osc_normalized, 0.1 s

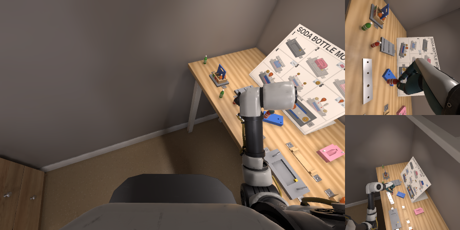R 411 -389 138, -9 -47 -88, 96 -28 5, 0, tips 15 34 125, 17 52 126, 7 44 71, -10 41 63, -22 39 57. Base. Camera 63 -3 615, 55 1 -84, 1 -100 0

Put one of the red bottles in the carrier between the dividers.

[0.113, 0.088, 0.013, -0.009, 0.007, 0.060, 0.99, 0.000, 0.000, 0.000, 0.000, 0.000, 0.000, 0.000, 0.000, 0.000, 0.000, 0.000, 0.000, 0.000, 0.000, 0.000, 0.000, 0.000, 0.000]
